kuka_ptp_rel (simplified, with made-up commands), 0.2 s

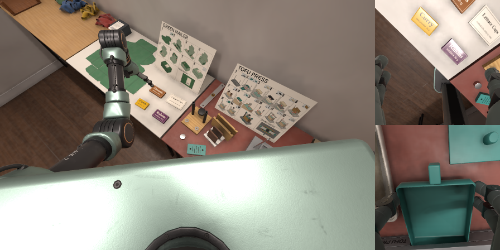R joints -59 41 114 32 -53 -27, 82 -365 41, -6 7 -100, 74 68 0, 96, tips 0 -59 145, 12 55 147, -12 55 147. L joints 37 -6 75 -5 -113 92, 589 193 266, 0 0 -100, 0 -100 0, 126, tips 0 75 145, 12 -74 147, -12 -74 147. Torso joints 945. Base. Camera 110 -8 832, 39 -4 -92, -11 -99 0

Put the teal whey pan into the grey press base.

R: PTP_REL {A1 -0.06, A2 -0.87, A3 -0.52, A4 -1.82, A5 1.04, A6 -0.64}
R: GRIP(81.2)
